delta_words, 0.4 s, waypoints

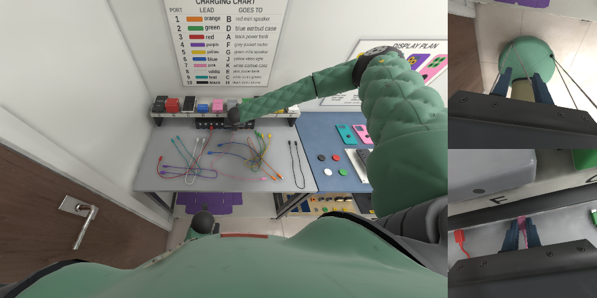R 57 712 670, 0 89 47, 100 0 0, 15. L -73 842 109, 2 100 -2, 99 -2 -11, 40. Base. Head -9 54. Camera 1550, 0 82 58, 100 0 0

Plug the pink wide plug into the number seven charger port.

R down 1 near 1 tipaway 0 open 15 L right 0 B500500500
